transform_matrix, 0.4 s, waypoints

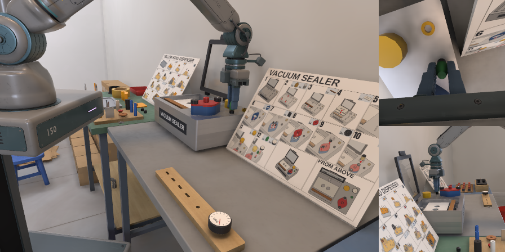R 613 246 140, 2 0 -100, 41 -91 1, 16. Camera 560 -583 337, -10 94 -32, 99 12 3
matrix: 0.914 0.405 0.016 0.613 0.406 -0.914 0.001 0.246 0.015 0.006 -1.000 0.140; gripper: 0.016

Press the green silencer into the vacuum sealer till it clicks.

matrix: 0.914 0.405 0.010 0.613 0.405 -0.914 -0.003 0.245 0.008 0.007 -1.000 0.121; gripper: 0.000
